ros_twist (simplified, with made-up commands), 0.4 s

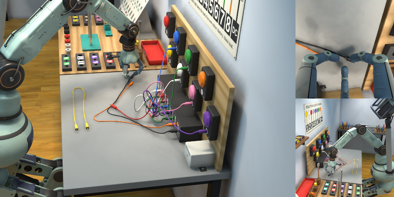R 493 287 23, 7 10 -99, 51 85 12, 30, tips 0 -23 133, 20 11 133, -19 11 132. Base. Camera 202 -1495 988, 18 84 -52, 98 -19 4

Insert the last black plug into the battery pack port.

twist: {linear: {x: -0.001, y: 0.000, z: -0.048}, angular: {x: 0.00, y: 0.00, z: 0.00}}
gripper: {position: 0.029}
thumb: {thumb_x: 0.000, thumb_y: 0.000, thumb_z: 0.000}
index: {index_x: 0.000, index_y: 0.000, index_z: 0.000}
middle: {middle_x: 0.000, middle_y: 0.000, middle_z: 0.000}
cmd_vel: {linear: {x: 0.000, y: 0.000}, angular: {z: 0.000}}
